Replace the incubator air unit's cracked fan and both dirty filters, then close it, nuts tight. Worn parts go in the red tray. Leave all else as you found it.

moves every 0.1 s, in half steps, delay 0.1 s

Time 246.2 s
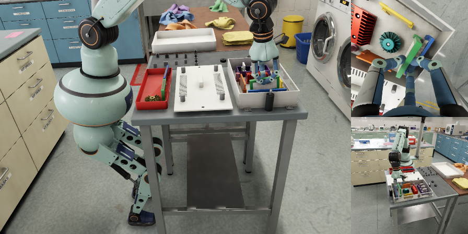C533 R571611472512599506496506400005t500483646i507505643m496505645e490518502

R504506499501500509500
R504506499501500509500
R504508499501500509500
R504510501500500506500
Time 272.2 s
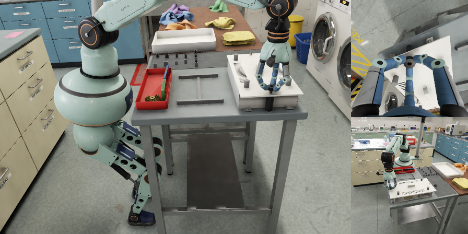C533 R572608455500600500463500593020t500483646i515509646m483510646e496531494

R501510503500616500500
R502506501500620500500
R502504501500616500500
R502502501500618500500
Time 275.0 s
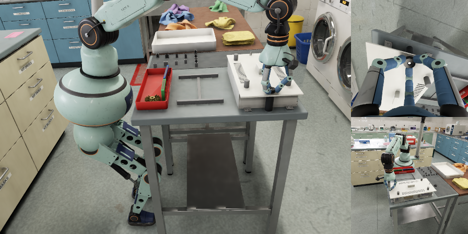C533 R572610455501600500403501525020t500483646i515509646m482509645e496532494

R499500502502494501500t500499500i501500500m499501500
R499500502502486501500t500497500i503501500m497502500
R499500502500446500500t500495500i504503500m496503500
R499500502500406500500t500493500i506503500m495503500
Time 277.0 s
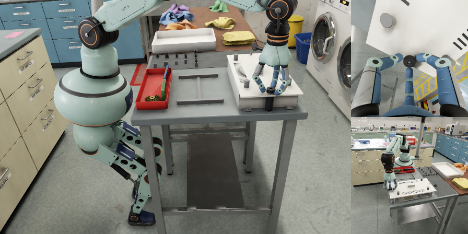C533 R572610455500600500593500535035t500475646i522513646m478513647e496532494

R500500500501384498500
R500500500501382498500
R500500500500384500500
R500500500500382500500
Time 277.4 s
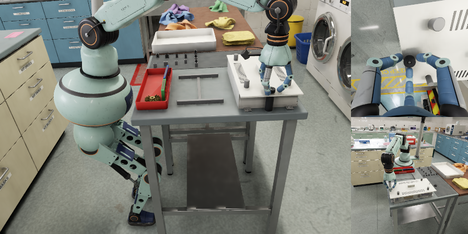C533 R572610455501600501542499591035t500475646i522513646m478513647e496532494

R500500500500382500500
R500500500501382498500t500505500i497498500m504498500
R500500500501384498500
R500500500498392499500t500505500m504498500
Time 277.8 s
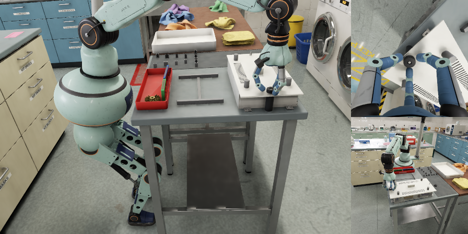C533 R572610455501600501456499590031t500477646i520512646m479512647e496532494

R500500500498432499500t500505500i497498500m504498500
R500500500500486500500t500505500i497498500m504498500
R500500500500546500500t500499500i497498501m504497500
R500502500500594500500t500499500i497498501m500500499
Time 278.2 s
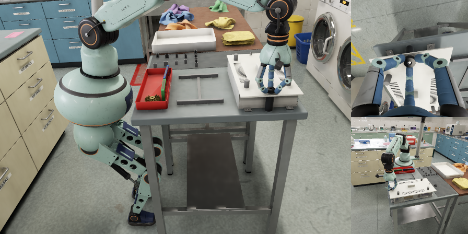C533 R572610455501600500429500570023t500481647i517510646m483510647e496532494

R498502499500614500500t500504498i497499499m503498498
R500500500500618500500t500510497i493497496m507495496
R502500501500620500500t500512495i488494493m513492494
R502500501500618500500m513491493
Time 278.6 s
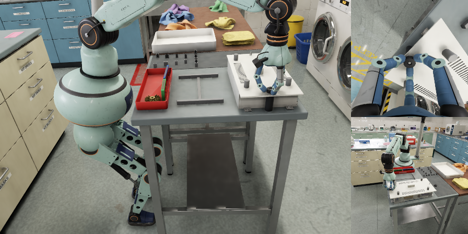C533 R572610455501600500517500599021t500483647i517508646m484511646e496532494

R500498500502618501500i487495494
R500498500502620501500
R502500501500620500500i487496494
R502498501499616502500m511491494
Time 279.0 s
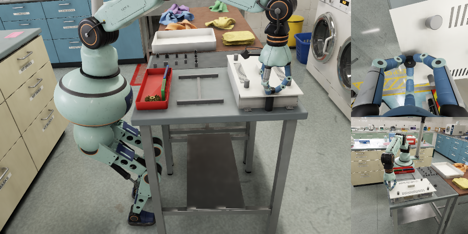C533 R572610455501600500587499549020t500483646i517508646m485510646e496532494

R502498501500618500500
R502500501500618500500
R500498500500618500500
R501498498500616500500
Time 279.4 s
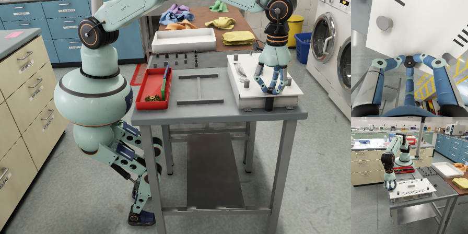C533 R572610455500600500596500472020t500482646i517508646m485510646e496532494

R501500498500618500500
R501498498500618500500i487497495
R501498498500620500500
R501500498500616500500
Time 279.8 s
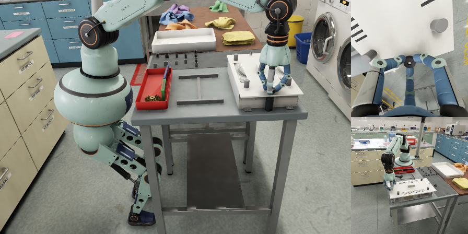C533 R572610455500600500539500408020t500482646i517508646m484510646e496532494

R500500500500618500500
R498498499500618500500
R498500499500618500500
R498500499499616502500
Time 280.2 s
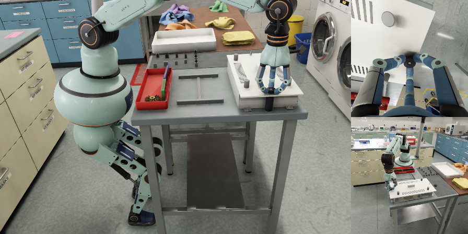C533 R572610455501600500452501412020t500483646i517508646m484510646e496532494

R498498499499620502500
R500500500500616500500
R498500499500616500500
R498498499500610500500
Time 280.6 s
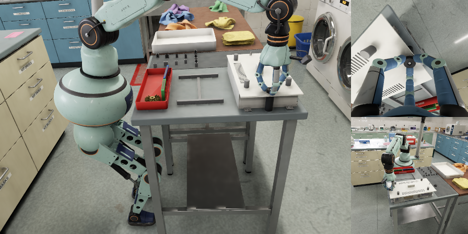C533 R572610455501600500402501483020t500483646i517508646m484510646e496532494

R500500500500568500500
Ri488498494m513492493
R499498502500504500500t500509496i490499495m511493494
Rt500507497i492500497m509494496
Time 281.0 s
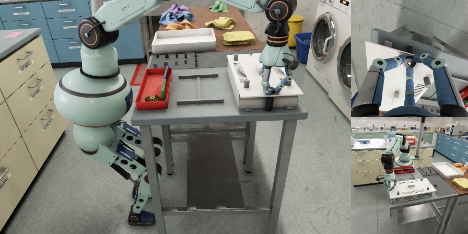C533 R572610455501600500403501524020t500483646i516508646m484510646e496532494

Rt500508497i491499497m510493495
Rt500506497i493499497m508495496
R500500500500498500500t500502499i497499499m503498499
R500500500500496500500t500499500i501500500m499500500
R497498501500494500500t500497500i503502500m497501500
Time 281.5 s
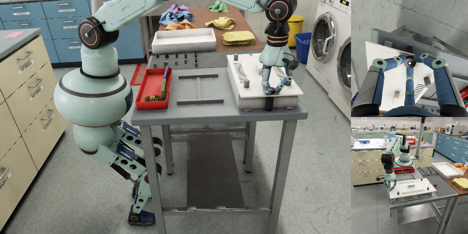C533 R572610455501600500403501523022t500482647i518509647m483511647e496532494

R499498502500488500500t500495500i504503500m496502500
R500500500500448500500t500493500i505504500m495503500
R500500500500406500500i503502500m496502500
R500500500500386500500t500497500i501501500
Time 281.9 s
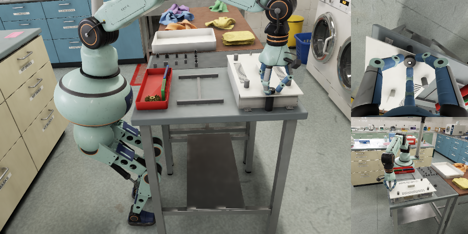C533 R572610455501600500401501484034t500475647i522512647m479513647e496532494

R500500500500382500500m499500500
R500500500500384500500t500501500
R500500500500386500500
R500500500500384500500
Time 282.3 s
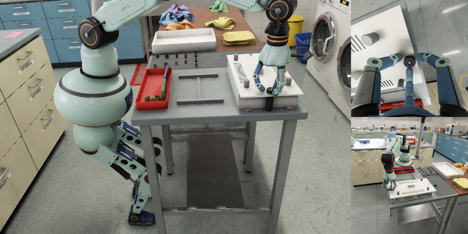C533 R572610455500600500450500413035t500475647i522512647m478513647e496532494

R500500500501384498500
R500500500501384498500
R500500500500384500500
R500500500500384500500
